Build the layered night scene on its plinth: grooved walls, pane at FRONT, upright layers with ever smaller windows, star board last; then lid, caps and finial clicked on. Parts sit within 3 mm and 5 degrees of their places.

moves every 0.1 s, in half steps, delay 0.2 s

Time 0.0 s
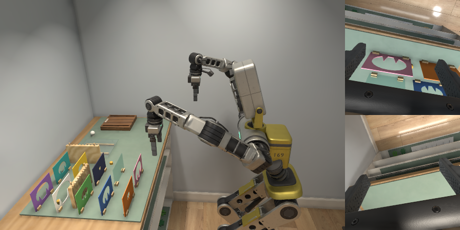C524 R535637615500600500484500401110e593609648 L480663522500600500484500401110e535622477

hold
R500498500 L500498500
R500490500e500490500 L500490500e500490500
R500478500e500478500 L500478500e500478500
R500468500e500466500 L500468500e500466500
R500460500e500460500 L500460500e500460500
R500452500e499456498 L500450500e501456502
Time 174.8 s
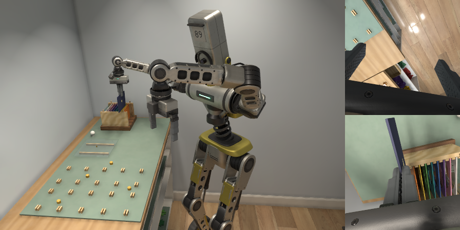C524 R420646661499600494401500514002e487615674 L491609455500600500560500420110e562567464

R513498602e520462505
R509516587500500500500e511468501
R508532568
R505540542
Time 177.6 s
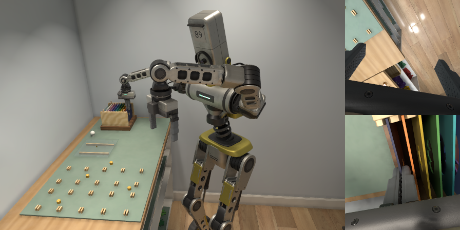C524 R423683689500600500401500514002e492610676 L491609455500600500560500420110e562567464

hold
R500502500
hold
hold
hold
R500500500
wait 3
R500500500500500500510
R500500500500500500507
hold
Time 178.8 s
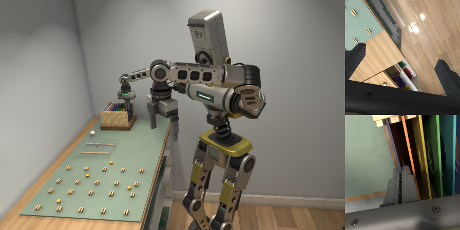C524 R423683689500600500401500514002e492610676 L491609455500600500560500420110e562567464

hold
R500496500
R500482500
R500462500
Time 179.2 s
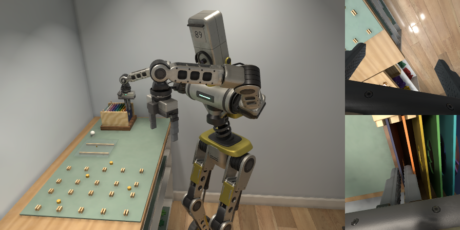C524 R423683689500600500401500514008e492610676 L491609455500600500560500420110e562567464

R500438500
R498426492
R484434465
R469456438500500500526
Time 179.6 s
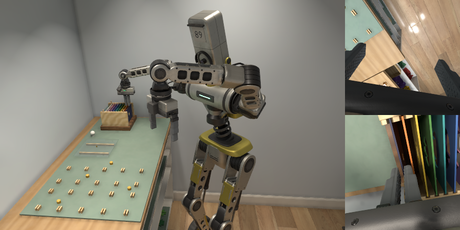C524 R423673688500600500401500514008e494608677 L491609455500600500560500420110e562567464

R460490420
R458518412e457518485
R458534412
R458538412
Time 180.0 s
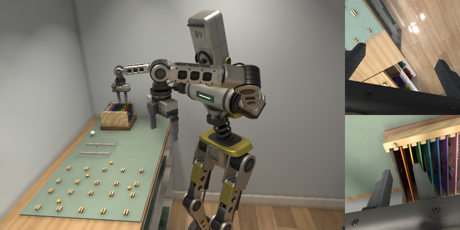C524 R417666675500600500401500514034e490607675 L491609455500600500560500420110e562567464

R458542414
R458542414
R458542414
R458542414
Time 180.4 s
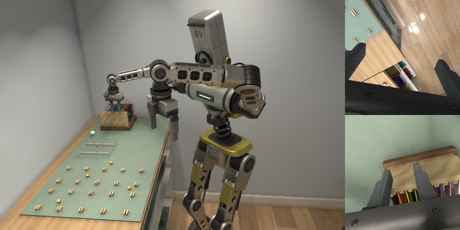C524 R408674656500600500401500514034e480611670 L491609455500600500560500420110e562567464

R460542413
R461540415
R459540416
R459540416
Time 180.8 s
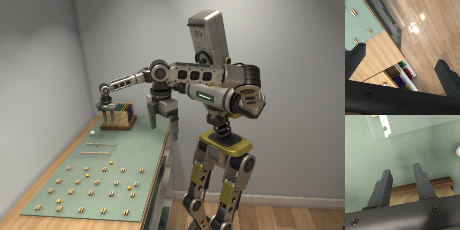C524 R399684637500600500401500514034e468615661 L491609455500600500560500420110e562567464

R458540414
R459540416
R463536425
R471530437
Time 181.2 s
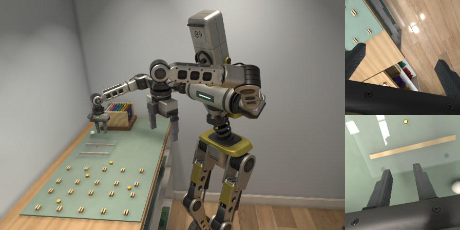C524 R390692619500600500401500514034e456621648 L491609455500600500560500420110e562567464

R480520456
R486514473
R493506488
hold
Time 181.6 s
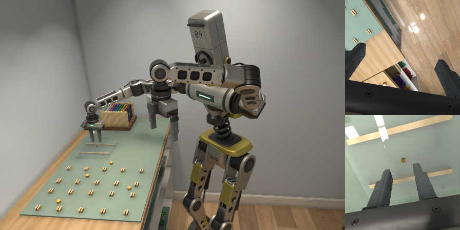C524 R385698607500600500401500514034e450626634 L491609455500600500560500420110e562567464

hold
R500502500
R500516500
R501532502
R501538502
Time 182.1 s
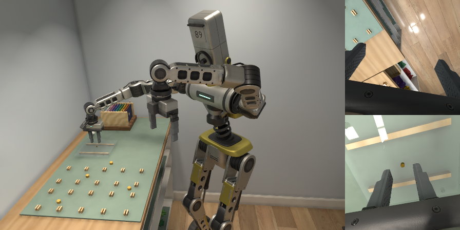C524 R384699606500600500401500514034e449627632 L491609455500600500560500420110e562567464

R500532500
R500518500502498499500
hold
R500500500500500500500
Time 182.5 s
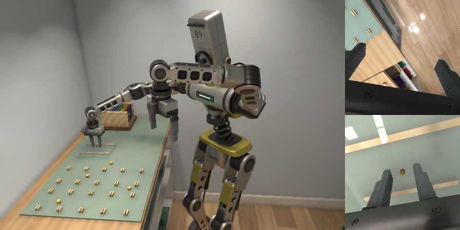C524 R384706606500600500401500514034e449630630 L491609455500600500560500420110e562567464

R500500500
R500500500500500500466
hold
hold
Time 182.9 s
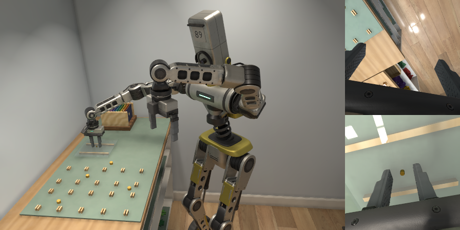C524 R384706606500600500401500514034e449630629 L491609455500600500560500420110e562567464

hold
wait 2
R500490500
R500472500
R501442502
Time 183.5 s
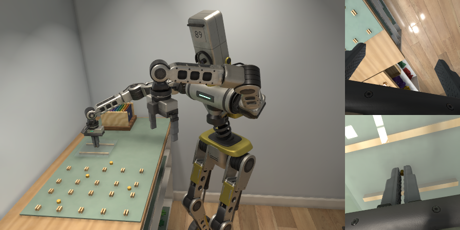C524 R384706606500600501401500513007e449630629 L491609455500600500560500420110e562567464

R502414508
R504400524e506454538
R509404541
R514418560
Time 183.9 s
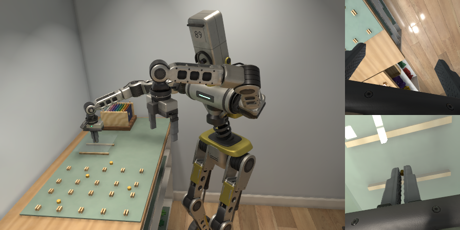C524 R384696607500600501401500513007e449625634 L491609455500600500560500420110e562567464

R518432576
R521446587
R523458593
R524464597
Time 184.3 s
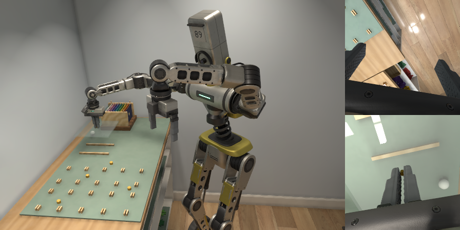C524 R387678619500600501401500513007e454618645 L491609455500600500560500420110e562567464

R524466597
R524468597
R524470599
R522470600
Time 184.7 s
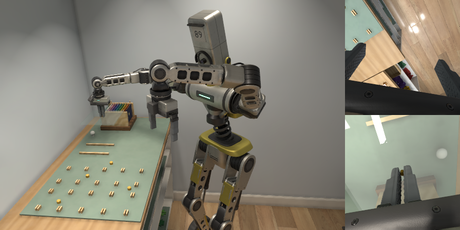C524 R392670640500600500401500513007e462615656 L491609455500600500560500420110e562567464

R522470598
R522470598500502500500
R524472599
R524480599
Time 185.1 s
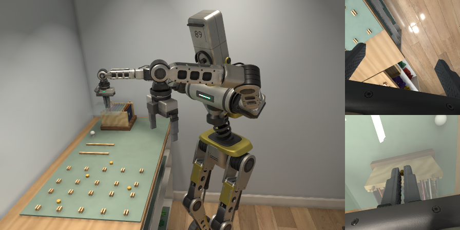C524 R397664661500600500401500513007e469613662 L491609455500600500560500420110e562567464

R524492597
R520510584
R515534562
R508544539
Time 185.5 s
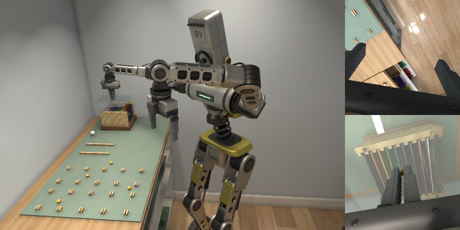C524 R402660682500600500401500514007e471612665 L491609455500600500560500420110e562567464

R505538517
R501524504
hold
hold
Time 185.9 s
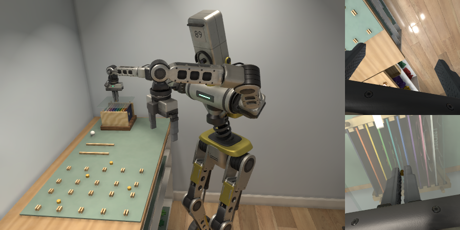C524 R404669692500600500401500514007e471613664 L491609455500600500560500420110e562567464

hold
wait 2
R501496498
hold
hold
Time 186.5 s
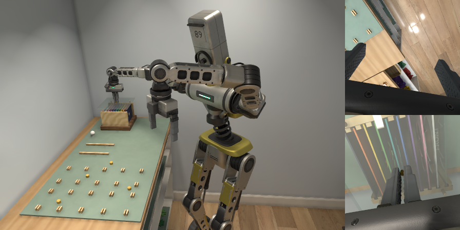C524 R404670692500600500401500514007e471613664 L491609455500600500560500420110e562567464

hold
R500498500500498500500
hold
R500504500
R502510499
R502510499
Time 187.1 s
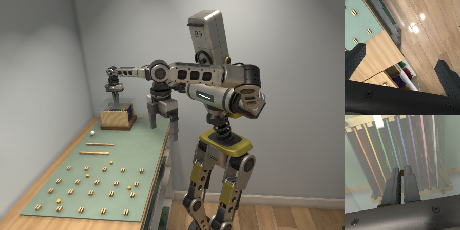C524 R404670692500600500401500513007e471613664 L491609455500600500560500420110e562567464

R500508500
R500508500
R499508498
R502508499
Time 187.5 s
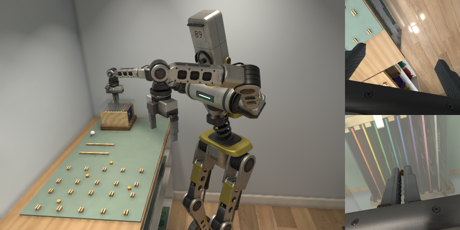C524 R404672692500600500401500513007e471613664 L491609455500600500560500420110e562567464

R502510499
R500510500
R500510500
hold
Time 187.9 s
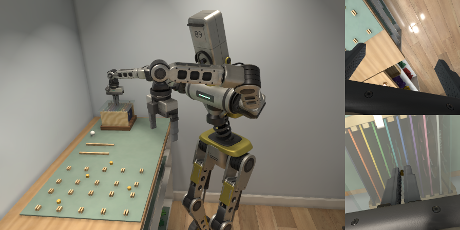C524 R404675692500600500401500513007e470614664 L491609455500600500560500420110e562567464

hold
hold
R500498500
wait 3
R500500500500500500528
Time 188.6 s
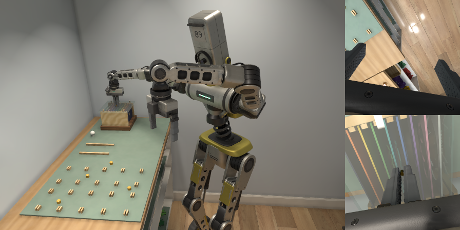C524 R404676692500600500401500513007e470614664 L491609455500600500560500420110e562567464

hold
hold
hold
R500494500
